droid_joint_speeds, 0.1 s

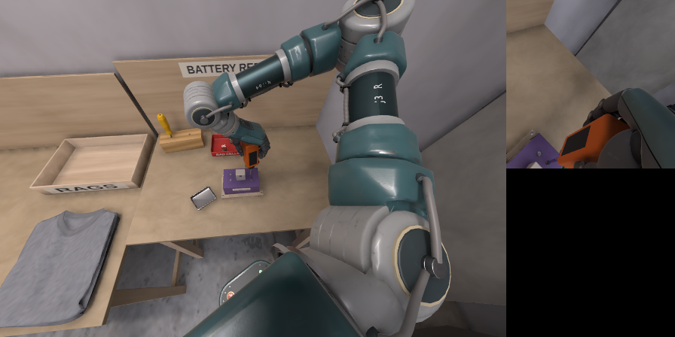R joints 116 47 -121 122 -84 108 -4, 400 -231 240, 0 0 -100, -29 -96 0, 36, tips 13 21 124, 21 70 125, 3 72 125, -13 71 121, -28 68 109. Torso joints 801. Base. Head -35 56. Camera 111 -44 651, 46 -32 -83, -57 -82 0

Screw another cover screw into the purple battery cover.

[-0.01, -0.01, 0.00, -0.02, 0.01, -0.01, 0.02, 0.79, 0.000, 0.000, 0.000, 0.000, 0.000, 0.000, 0.000, 0.000, 0.000, 0.000, 0.000, 0.000, 0.000, 0.000, 0.000, 0.000, 0.000, 0.000, 0.00, 0.00, 0.00]
